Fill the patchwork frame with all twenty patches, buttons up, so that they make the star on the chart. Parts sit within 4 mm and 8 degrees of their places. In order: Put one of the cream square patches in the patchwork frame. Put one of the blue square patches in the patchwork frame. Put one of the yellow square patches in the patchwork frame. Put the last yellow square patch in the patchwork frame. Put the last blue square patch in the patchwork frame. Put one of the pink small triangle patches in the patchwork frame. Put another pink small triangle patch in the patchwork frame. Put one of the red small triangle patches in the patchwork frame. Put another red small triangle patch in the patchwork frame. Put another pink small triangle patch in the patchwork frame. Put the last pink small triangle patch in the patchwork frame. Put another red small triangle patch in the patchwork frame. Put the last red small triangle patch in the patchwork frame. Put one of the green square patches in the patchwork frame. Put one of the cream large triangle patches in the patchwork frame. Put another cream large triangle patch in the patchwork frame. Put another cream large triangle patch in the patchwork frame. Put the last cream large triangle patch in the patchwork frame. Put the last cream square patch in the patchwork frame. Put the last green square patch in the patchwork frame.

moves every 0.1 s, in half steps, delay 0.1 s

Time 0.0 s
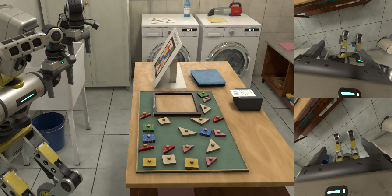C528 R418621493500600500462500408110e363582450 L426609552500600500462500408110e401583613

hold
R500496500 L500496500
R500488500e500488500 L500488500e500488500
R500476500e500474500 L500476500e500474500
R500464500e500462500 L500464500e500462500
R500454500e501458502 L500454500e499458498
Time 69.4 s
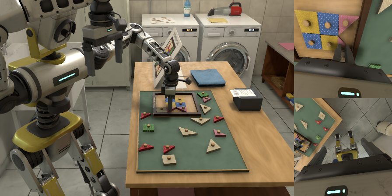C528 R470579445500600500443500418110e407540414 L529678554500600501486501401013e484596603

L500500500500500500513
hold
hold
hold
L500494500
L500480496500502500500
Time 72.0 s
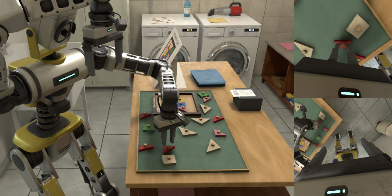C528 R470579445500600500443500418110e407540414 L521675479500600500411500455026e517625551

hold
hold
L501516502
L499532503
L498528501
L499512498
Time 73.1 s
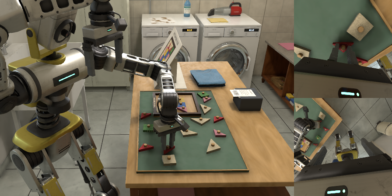C528 R470579445500600500443500418110e407540414 L521680479500600500411500455014e516627551

hold
L500498500
L501484502
L503464505500496500500
L508448523500488500500
L516444541500478500500
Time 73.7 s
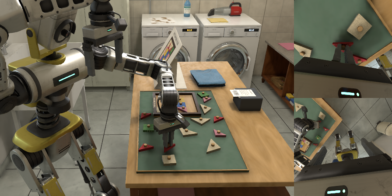C528 R470579445500600500443500418110e407540414 L521676479500600500411500454012e517626551

L522460556500468500500
L524482564501464502500
L525494569501462502500
L525498569502462499500
L526500568502464499500
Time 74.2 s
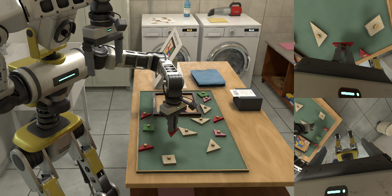C528 R470579445500600500443500418110e407540414 L527668494499600500428500431012e514620565

L525502566500464500500
L525500566500462500500
L526498568500462500500
L526500568500462500500
L526502568500462500500
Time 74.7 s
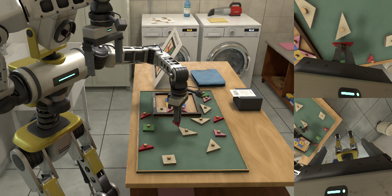C528 R470579445500600500443500418110e407540414 L534668512500600500456500410012e508616579

L526500568500464500500
L526500568502464499500
L525500566502462499500
L525500566500462500500
L526500568500464500500
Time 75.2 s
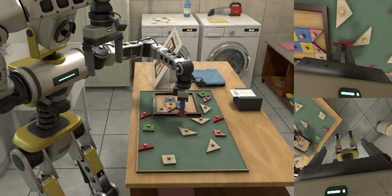C528 R470579445500600500443500418110e407540414 L542668530500600501489501401012e501610589

L526498568500464500500
L526500568500462500500
L525500569500462500500
L524500567502462499500
L524502564502464499500
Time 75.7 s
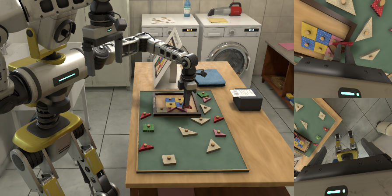C528 R470579445500600500443500418110e407540414 L549668548500600500523500403012e495605595

L523508558500468500500
L519514551500474500500
L512520534500482500500
L507524517500490500500
L503520505
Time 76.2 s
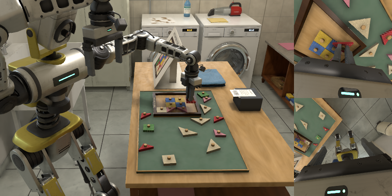C528 R470579445500600500443500418110e407540414 L554670562500600500548500412012e493604597

L500512500
L499506498
L500504500
L500502500
hold
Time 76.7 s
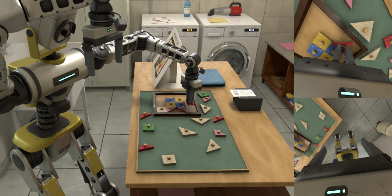C528 R470579445500600500443500418110e407540414 L555674563500600500550501413012e493604597

hold
L500502500
L498506501
L497510499
L499510498
L499510498
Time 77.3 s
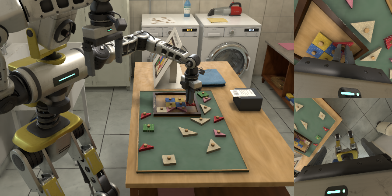C528 R470579445500600500443500418110e407540414 L554675563500600500550501413012e493604597

L497512499
L497512499
L500510500
L502506499
hold
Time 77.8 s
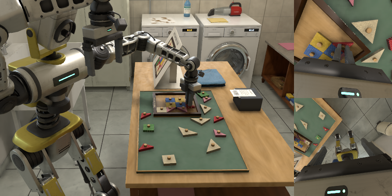C528 R470579445500600500443500418110e407540414 L554678562499600500550501413012e493605596

L500500500
hold
hold
L500500500500498500513
hold
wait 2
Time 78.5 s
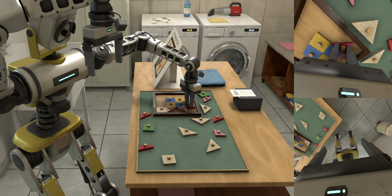C528 R470579445500600500443500418110e407540414 L554678562500600500550501414025e493605596

L500492500500502500500
L503476498
L518464483500508500500
L543464462500520500500
L563474444500532500500
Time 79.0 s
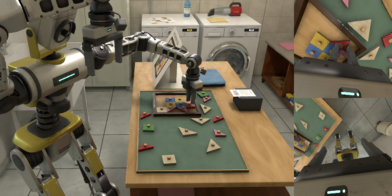C528 R470579445500600500443500418110e407540414 L556673560500600500546500411025e494605596

L573488434500536500500e564538430
L576498430500538500500
L578500431502538499500
L571506435502534499500
L565510443499530498500
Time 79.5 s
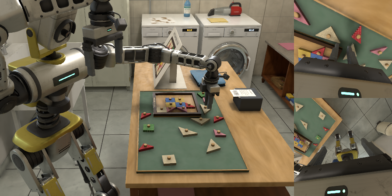C528 R470579445500600500443500418110e407540414 L576670542499600500514501401025e510615576

L548516459499522498500
L527522478501514497500
L511520491
L504514500
L502506499500500500500
